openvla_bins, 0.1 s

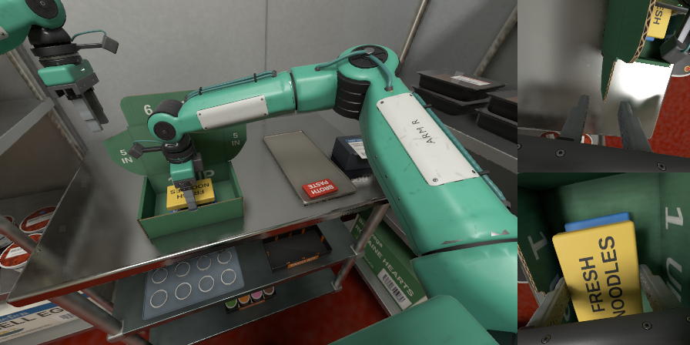R -182 54 560, -1 76 65, -30 -62 72, 80. L -367 -115 476, 8 79 60, 28 56 -78, 36. Base. Head -18 40. Camera 468, 0 -76 -65

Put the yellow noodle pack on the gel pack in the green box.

128 133 133 128 128 128 178 128 128 128 128 128 128 83 128 128 128 128 128
